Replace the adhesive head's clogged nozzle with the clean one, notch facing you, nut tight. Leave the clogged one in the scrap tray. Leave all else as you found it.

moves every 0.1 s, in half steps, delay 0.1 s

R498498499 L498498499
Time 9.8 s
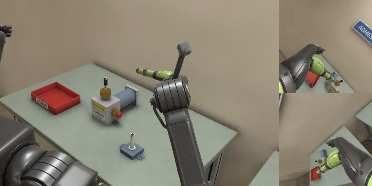C531 R517599436448519584583537543096t515488623i521606624m504606625r487607622l472604602e533634332 L385602510597519517517504401096t515512623i521394624m504394625r487393622l472396602e324667460

B503503495
B511511483
B523522467
B533531453
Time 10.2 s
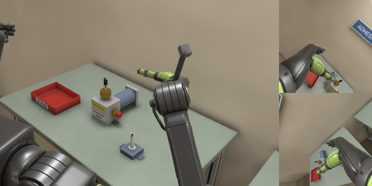C531 R518598434451518585584537540096t515488623i521606624m504606625r487607622l472604602e531634332 L388601513597519514513505401096t515512623i521394624m504394625r487393622l472396602e325667464

B539537445
L500504510 B541539441
B540537443
B535532449
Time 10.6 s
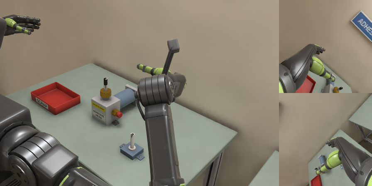C531 R519598440466519592589537525096t515488623i521606624m504606625r487607622l472604602e516634333 L404602539598519497497504400096t515512623i521394624m504394625r487393622l472396602e334667496

B526524461
B515514477
hold
hold
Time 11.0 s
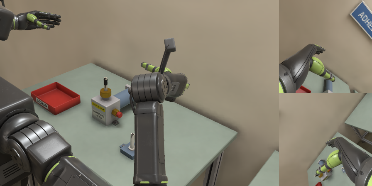C531 R522599441476519595591537516096t515488623i521606624m504606625r487607622l472604602e506635336 L417602551597519487486504401096t515512623i521394624m504394625r487393622l472396602e344667520

hold
hold
hold
hold
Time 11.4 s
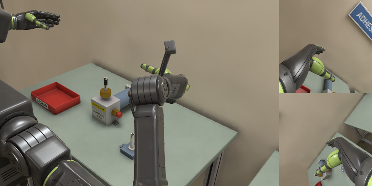C531 R522598439475519595591537516096t515488623i521606624m504606625r487607622l472604602e506634335 L417602549597519488487504401096t515512623i521394624m504394625r487393622l472396602e344667520

hold
hold
hold
hold
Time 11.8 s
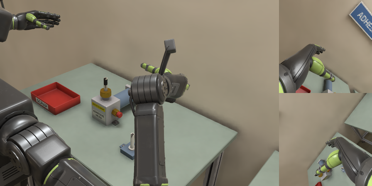C531 R522599439475519595591537516096t515488623i521606624m504606625r487607622l472604602e506634335 L417602550597519488487504401096t515512623i521394624m504394625r487393622l472396602e344667520

Li501500500r500505501
Lm501500500r500528499l501515506
Li502500500m502500500r501560478l505546502
Lr502557452l507562477
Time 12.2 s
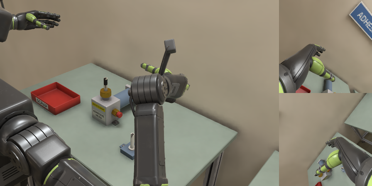C531 R522599439475519595591537516096t515488623i521606624m504606625r487607622l472604602e506634335 L417602550597519488487504401096t515512623i522395624m505394625r487414622l473406607e344667520

Lr505531448l506545453
Ll503516461
Ll500500480
Ll501500496
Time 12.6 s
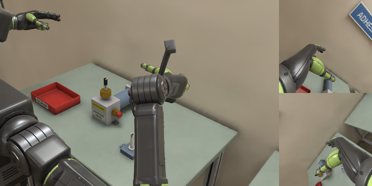C531 R522599439475519595591537516096t515488623i521606624m504606625r487607622l472604602e506634335 L417602550597519488487504401096t515512623i523394624m506394625r490460567l478461564e344667520

Ll501500498
Ri498500500m500487500r500495501 Ll501500498
Ri496500500m500461491r500472499l501485506
Ri495500500m501444468r501440477l505454502
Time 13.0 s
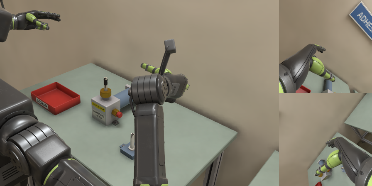C531 R522599439475519595591537516096t515488623i520606624m504597625r487603622l472604603e506634335 L417602550597519488487504401096t515512623i523394624m506394625r490460566l479461560e344667520

Rm502455454r502443452l507438477
Ri498500500m502479461r505469448l506455454
Rm501495481r502493473l504484459
Rr500500493
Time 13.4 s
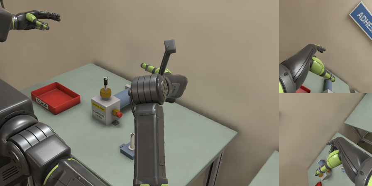C531 R522599439475519595591537516071t515488623i516605624m506544577r490540572l478537572e506634335 L417602550597519488487504401096t515512623i523394624m506394625r490460566l479461560e344667520

Rm500500498r500500498l501500497
R497502503498498499500t500509501i500491501m500500499r500501496l501500498 L505500497502504504500t500491501i500512501m500509500
R498508509498494496500t500512501i500489501 L519506487507512516500t500488501i500515501m500512500
R498516519499490492500t500514501i500486501 L538512476516522531500t500486501i501513500m500512500
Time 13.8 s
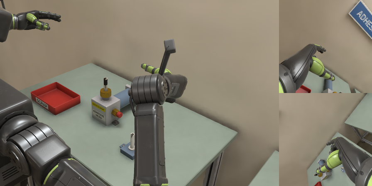C531 R521599440474520595592536517063t515493624i515599625m506543574r490540567l479539561e506634335 L418602549596522486484505401091t515507624i523403626m506399625r490460566l479461560e344667520

R497526529497482487500t500512500i500487500 L561518464526534547500t500488500i501511500m500512500
R495536537493476484500t500513500i500487500 L574522455533544558500t500489500i500505500m500512500e527416549
R496542546492474481500t500513500i500488500 L580528450536550561500t500495500i500505500m500505500e558418546
R494546552492470478500t500512500i500488500 L583528447538554555500t500496500i500503500m500504500e582428536
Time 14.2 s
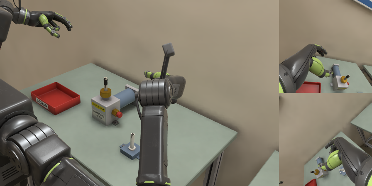C531 R520606447463526589591528530038t515510624i515582625m506543574r490540566l479539560e506633335 L431609541575559470456511411062t515492624i524415625m506415625r490460566l479461560e346653528

R492548553493468476500t500510500i500489500 L580528447539560547500t500494500i500504500m500503500r500500499l500500499e592442524
R491548552493468476500t500509500i500495500 L576530449541566539500t500499500i500501500m500502500r499500500e596456512
R491548549493468476500t500499500 L570528449540572527500t500493500i500504500m500504500r500500499
R492548550492470478500t501511498i501486497m500500498r500500499l500500498 L565526453536576516500t500501500i500499500m501500500r500500501
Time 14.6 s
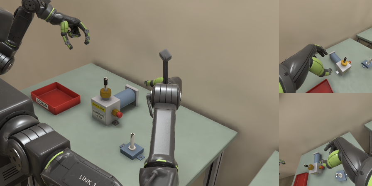C531 R518618458449538577585514550020t515522625i516571625m506543574r490540566l479539560e507619335 L447617531533588466417510445055t515488624i524418625m506417625r490460566l479461559e364640534

R490546554492472478500t500502500i500498500m500501500r499500500l500500499 L557524456532580508500i500499500
R487550554495472478500t501516496i501487496m500500499r500500498l500500498 L552524460528582500500m500499500l500500501
R484554551495474481500t499498500i499505501m500500501r500500501l500500501 L546522463527582496500
R480558546496478483500t499496501r500500501 L546522463525582495500
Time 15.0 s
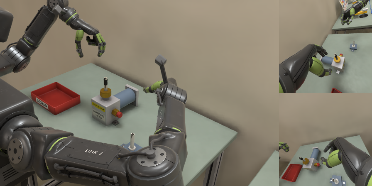C531 R515630469440551562574504567006t516532623i516561623m506544573r490540565l479539558e510602345 L459623522508596475401510505055t515488624i524418625m506418625r490460566l479461560e382636532

R478558539497484487500i499508502 L543522463522582495500
R478558533498490493500t500497501 L542522462522582495500e560464477
R478550523498494496500 L541520463524580493500e553448479
R480540518 L535516470521570494500e550450477
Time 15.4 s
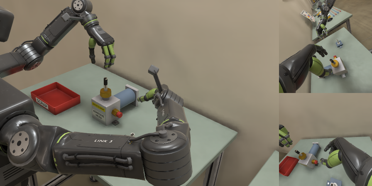C531 R511643476438557554566501575017t515525624i515569625m506544574r490540566l479539560e516601357 L469628515499599490423506563055t515488624i524418625m506418625r490460567l479461560e396631528

R484528510 L523512478515552497500e538460479
R489516507 L511506486510532498500e520474488
L502502494504514498500e509488495
hold
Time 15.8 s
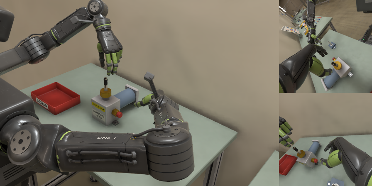C531 R509649478438557554566500576017t515524624i515569625m506544574r490540566l479539560e517602361 L474631512499600500448500586055t515488624i524418625m506418625r490460567l479461560e404622524

hold
L497498500
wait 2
R494496498 L496496499
R493494499
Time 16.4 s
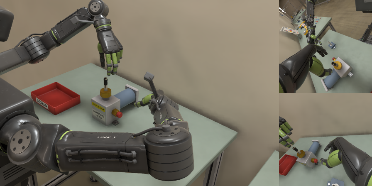C531 R509649478438557554566500575017t515524624i515569625m506544574r490540566l479539560e517602361 L474631512499600500449500586055t515488624i524418625m506418625r490460567l479461560e404622524

L494496501
hold
hold
Re500502503 L496514499500516500500e500492500
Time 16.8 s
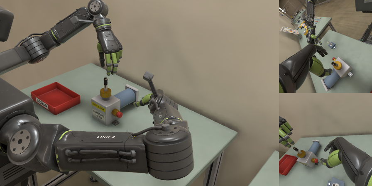C531 R509648478438557554566500575017t515524624i515569625m506544574r490540566l479539560e517601361 L474631512499600500449500586055t515488624i524418625m506418625r490460567l479461560e404622524

Re500502503 L494532501500536500500e503486497
Re502504501 L492552501498556499500e512484492
L493568499498568499500e520486482
L494582501500564500500e525492479
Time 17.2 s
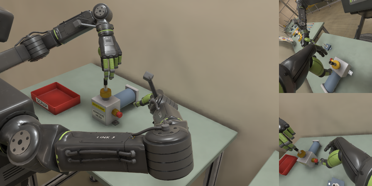C531 R509648478438557554566500575017t515524624i515569625m506544574r490540566l479539560e517601361 L474638512500600500472500596055t515488624i524418625m506418625r490460567l479461560e405620523

L497586500500554500500e526502478
L497566500501534498500e517510486
L498544499501514498500e505514494
L496522499500504500500
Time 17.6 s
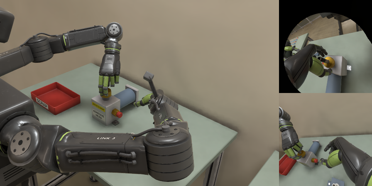C531 R509648478438557554566500575017t515524624i515569625m506544574r490540566l479539560e517602361 L474655512500600500510500599055t515488624i524418625m506418625r490460567l479461560e410620520

hold
hold
L498498499
hold
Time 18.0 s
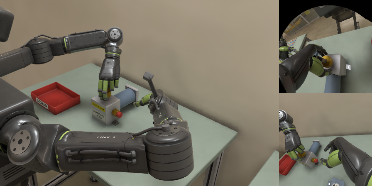C531 R509648478438557554566500575017t515524624i515569625m506544574r490540566l479539560e517601361 L473658512500600500512500599055t515488624i524418625m506418625r490460567l479461560e410621520

Lt500494500i500506500m500506500
L496496502t500488500i500512500m500512500
L496496505t500488500i500512500m500512500
L497496503501498498500t500497500i500502500m500501500r500500499
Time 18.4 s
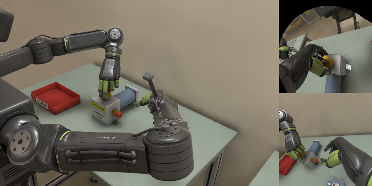C531 R509648478438557554566500575017t515524624i515569625m506544574r490540566l479539560e517601361 L473658512500600500512500599044t515483625i524424626m506424625r490460567l479461560e410621520

Lt502483496i499508498m500507497r500500497l500499498
R497498500 Lt503467489i498516495m500515493l501500497
L497498500498496499500t504460484i497521494m499520492r500500497l501500497
L496496499498488499500t504462485r500500497l501499497
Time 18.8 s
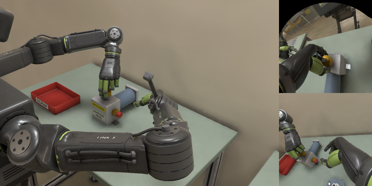C531 R509648478438557554566500575017t515524624i515569625m506544574r490540566l479539560e517601361 L474658512500600500511500599037t515478624i524426625m506426625r490460564l479461558e410621520

L496496499500474500500t504460483i497524493m499522492r500500497l501500497
L497496500501440498500r500500497l500500498
L499496502501406498500r500500497l500500498e410512553
L497496503500388497500
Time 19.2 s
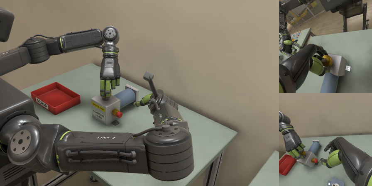C531 R509649478438557554566500575017t515524624i515569625m506544574r490540566l479539560e517602361 L474658512500600501487499599036t515478624i524426625m505427625r490460561l479461555e403623525

L496496505498386499500t504461485i497523494r500499497l500499498e403492542
L497496503498396499500t504462485m500520493l500499498e419474529
L497496503501406498500t504463486i497522494
L497496503501412498500t503465487m500519493r499499499l500499499e460456508
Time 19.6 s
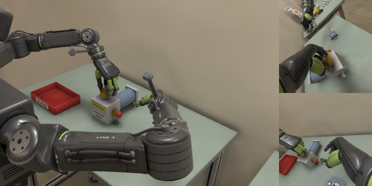C531 R509648478438557554566500575017t515524624i515569625m506544574r490540566l479539560e517601361 L473658512499600500419499559036t515478624i524426625m505427625r491459557l479460552e383621533

L496496502501414498500t502465488i498521495m500518494
L496496502501414498500t501466488i498520495m500517494r499499499l500499499
L496496502501414498500t502467489m500517494r500498499e506452492
L496496502500412500500t502468489i497519495m500516494
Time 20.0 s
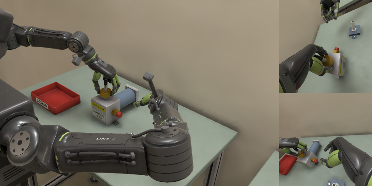C531 R509648478438557554566500575017t515524624i515569625m506544574r490540566l479539560e517602361 L473658512499600501400499498036t516479624i525427625m506428625r490458556l478459551e377612534

L496496502500410500500i497518495
L496496502501400498500t502469490m499515495e561466473
L496496502501390498500
L496496502501384498500t501472492i498516497m499513496
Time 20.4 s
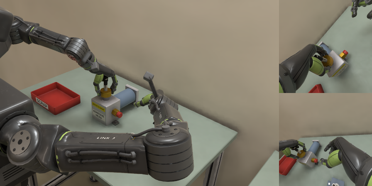C531 R509649478438557554566500575017t515524624i515569625m506544574r490540566l479539560e517602361 L473658512499600500424499435037t516479624i524427625m507428625r490457556l478458551e386604530

L496496502500384500500t502468490i498517496m500514495e593490447
L496498502500384500500t502466489m500515495e591482437
L494498501502386501500t502466489e581464427
L494498501502386501500t503467489m499514495e573456418
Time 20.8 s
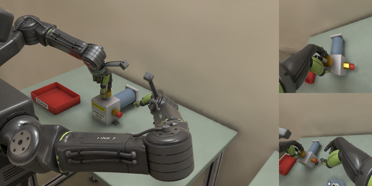C531 R509648478438557554566500575017t515524624i515569625m506544574r490540566l479539560e517601361 L473658512500600499500499400037t515480625i525428625m507429625r490457556l478458551e405600520

L497496500501384498500e567506438
L496498502500382500500e560532449
L496498502499396502500t504468490i497515496m500514495e547510443
L494498501500438500500
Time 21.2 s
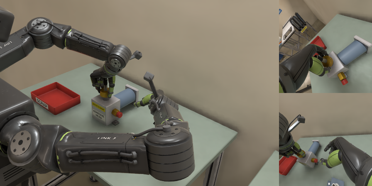C531 R509649478438557554566500575017t515524624i515569625m506544574r490540566l479539560e517601361 L473657512500600500576500435037t514481624i524429625m506429625r490457556l478458551e419599507

L496496499
L494498501498496499500t506466489
hold
hold
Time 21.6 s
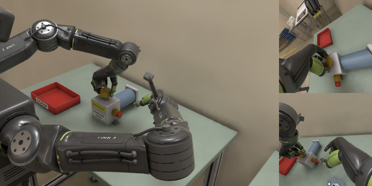C531 R509649478438557554566500575017t515524624i515569625m506544574r490540566l479539560e517601361 L473657512500600500591500458037t513481624i524429625m506429625r490457556l478458551e423599502

L497498500499506502500t504475494i499511498m500510497
L498500499499518502500t501493499i500503499m500503499
L497500500497556500500t499502500i500499500m500499500e483506527
L497500500497596500500t499504500i500497500m500497500e462500549
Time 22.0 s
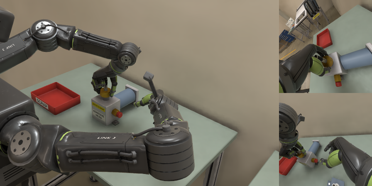C531 R509648478438557554566500575017t515524624i515569625m506544574r490540566l479539560e517601361 L473657512499600500588501453038t514481624i524428626m506428625r490457556l478458551e422598502

L497498503499612502500t499505500i500495500m500495500e448460538
L496498502500614500500t500506500i500493500m500493500r500501502l500501501e441444531
L496498499499616502500t501503500i500496500m500495500r500502506l501502505
L496498499499616502500t501500500r500502504l500502504
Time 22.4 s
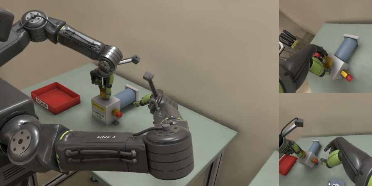C531 R509649479438557554566500575017t515524624i515569625m506544574r490540566l479539560e517601361 L473658512500600500530500405049t513487624i524422626m506423626r490457556l478458551e411592511

L496498502499614502500t501498500r500502506l501501506
L497498503497614500500r500501505
L499498502497612500500l501500504
L499498502498608499500r500500502l500500502e419532545
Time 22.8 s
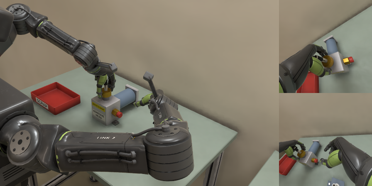C531 R509648478438557554566500575017t515524624i515569625m506544574r490540566l479539560e517601361 L473658512499600500446499416051t514486624i524421626m506420626r490460564l479461558e393592523

L499498502498598499500r500500501
L499498502498586499500
L499498502497580500500
L499498502497576500500
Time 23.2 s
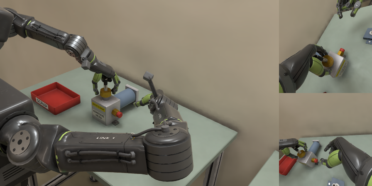C531 R509648478438557554566500575017t515524624i515569625m506544574r490540566l479539560e517602361 L473657512499600501403500475050t514486624i524421626m506420626r490460566l479461559e379599531

L499498502498574499500e501532508
L500500500498574499500
L500498500500580500500
L498500499499586502500
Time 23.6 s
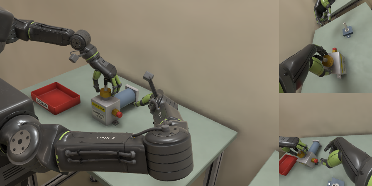C531 R509648478438557554566500575017t515524624i515569625m506544574r490540566l479539560e517602361 L473657513500600501405500531050t514486624i524421626m506420626r490460566l479461559e378607533

L498498499500592500500e565540487
L498498499500604500500
L500498497500612500500e607514456
L498500496500616500500
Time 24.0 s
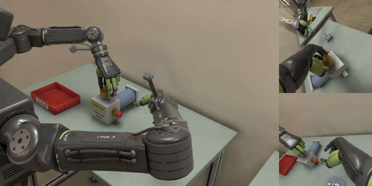C531 R509648479438557554566500575017t515524624i515569625m506544574r490540566l479539560e517601361 L473657513500600501447500585050t514486624i524421626m506420626r490460566l479461559e391616530

L497498497500598500500
L495498496502554501500
hold
hold
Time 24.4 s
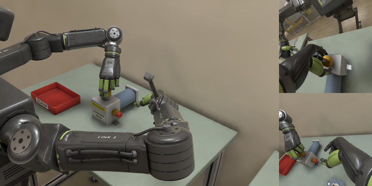C531 R509649478438557554566500575017t515524624i515569625m506544574r490540566l479539560e517601361 L474657512501600499511501599050t514486624i524421626m506420626r490460566l479461560e409617520

L495498503502500501500
hold
hold
hold
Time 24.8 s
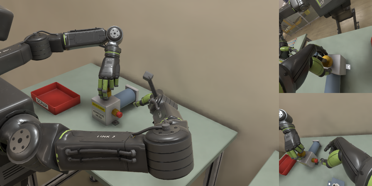C531 R509648479438557554566500575017t515524624i515569625m506544574r490540566l479539560e517601361 L473657512500600500512500599050t514486624i524421626m506420626r490460566l479461560e410617520

L497498500t501496500i500504500m500504500
L497498500501498498500t501490500i500505500m500510500
L497498500500496500500t500495500i500506500m500505500
L497498500500494500500t500496500i500506500m500502500
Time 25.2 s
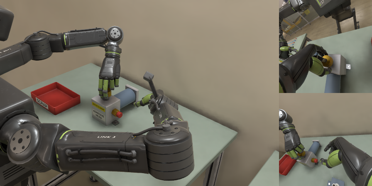C531 R509648478438557554566500575017t515524624i515569625m506544574r490540566l479539560e517601361 L474657512500600500511500599043t515482625i524424626m506425626r490460566l479461559e409617520

L497498500500488500500t500493498i499504499m500505498
L496498502500474500500t502476493i498511497m500513495r500500498l500500498e476498517
L497498503501440498500t504463487i498518495m499520493r500500497l501500497
L497498503501404498500t505461485i498521494m499521492r500500497e409498554
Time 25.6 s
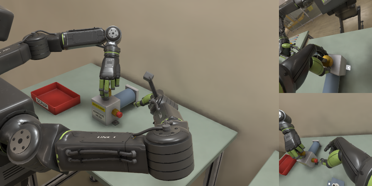C531 R509648478438557554566500575017t515524624i515569625m506544574r490540566l479539560e517601361 L473657512500600500500500600038t515479624i524426625m506426625r490460565l478461559e407617522

L497498503500388497500t505460484i497522494m499522492r500500497l501499497
L497496503500388497500t504462485m500520493r500500497e401476538
L497496503500398497500t504465487i497520495m500518493r500500497l500500498
L497498503500408497500t503468489i497518496m501516494r500500497l500500498e441444509
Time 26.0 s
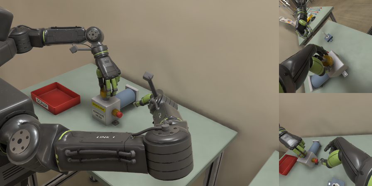C531 R508648478438557554566500575017t515524624i515569625m506544574r490540566l479539560e517601361 L473657512499600501431499572036t516478624i525426625m505428625r490460561l479460555e386614532

L497498503501414498500t502473492i497515497m501514496l500500498
L497498503501420498500t501476493i497514497m501512496r500499498l500499498
L497498503501426498500t501478494i497513497m500511496r500499498l500499498e494434482
L496498502501426498500t501479495i497512498m500510497
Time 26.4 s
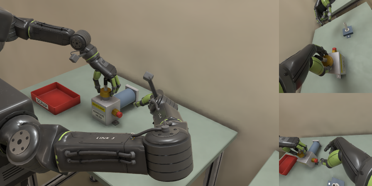C531 R509648478438557554566500575017t515524624i515569625m506544574r490540566l479539560e517602361 L473657512499600500401499516037t516478624i525426625m506428625r490460558l479460553e377602532

L496498502501424498500m500511497r499499499l500499499e517472486
L497498503501422498500t501476493i498513497m500512496e528514497
L497498503500414500500t502474493r500498499e546514491
L496498502500400500500t502472492i497514497m500513496
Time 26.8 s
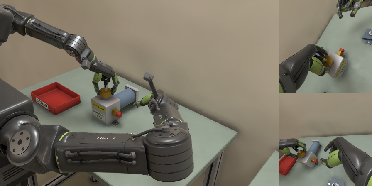C531 R509648478438557554566500575017t515524624i515569625m506544574r490540566l479539560e517602361 L473657512499600500408500461037t516479624i525427625m506428625r490459557l478458551e380596529

L497498500503390500500t502470491i497515497r500499499
L499498502503386500500e591478446
L499498502503384500500t502471491
L497498500503384500500t503472492i498513497m500512496e589494436
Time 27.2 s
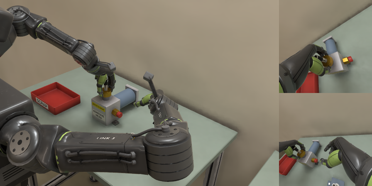C531 R509648478438557554566500575017t515524624i515569625m506544574r490540566l479539560e517602361 L473657512500600499462499407036t515479624i525427625m506428625r490457556l478458551e397593522

L497498500500386500500t503474492i498511497m500511496
L497498500500386500500t504475493m500510496
L498496499500384500500t505476494i497510498m501510497
L497498497502386501500e560530446
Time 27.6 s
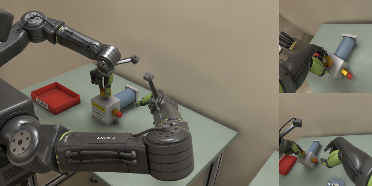C531 R509649478438557554566500575017t515524624i515569625m506544574r490540566l479539560e517601361 L473657512500600499546499411037t513480624i525428625m505428625r490457556l478458551e414595510

L497498497502404501500t506474494e547506443
L498496499500448500500
hold
L497498500498496499500t505477494i498512497
